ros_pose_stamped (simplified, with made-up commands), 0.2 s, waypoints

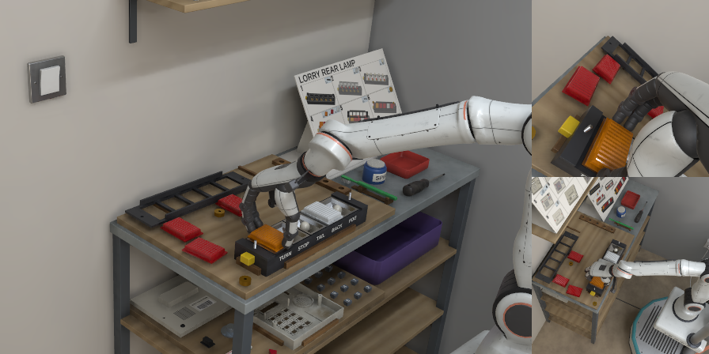R 589 175 85, 2 -5 -100, 99 10 2, 70, tips 21 20 177, 34 112 178, 8 111 177, -15 60 82, -31 59 74. Camera -462 1258 969, 63 -63 -45, -68 -73 7
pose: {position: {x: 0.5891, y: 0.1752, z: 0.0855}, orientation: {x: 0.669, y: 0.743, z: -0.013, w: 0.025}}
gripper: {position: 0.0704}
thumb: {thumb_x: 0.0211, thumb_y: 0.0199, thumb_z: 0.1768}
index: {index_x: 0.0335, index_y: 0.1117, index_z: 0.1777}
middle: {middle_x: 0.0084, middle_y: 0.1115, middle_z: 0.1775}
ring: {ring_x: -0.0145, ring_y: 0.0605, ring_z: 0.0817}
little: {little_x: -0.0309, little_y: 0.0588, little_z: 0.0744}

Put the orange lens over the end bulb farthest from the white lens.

pose: {position: {x: 0.5885, y: 0.1751, z: 0.0848}, orientation: {x: 0.669, y: 0.742, z: -0.013, w: 0.024}}
gripper: {position: 0.0559}
thumb: {thumb_x: 0.0213, thumb_y: 0.0270, thumb_z: 0.1764}
index: {index_x: 0.0329, index_y: 0.1084, index_z: 0.1782}
middle: {middle_x: 0.0084, middle_y: 0.1090, middle_z: 0.1774}
ring: {ring_x: -0.0144, ring_y: 0.0601, ring_z: 0.0819}
little: {little_x: -0.0301, little_y: 0.0584, little_z: 0.0748}
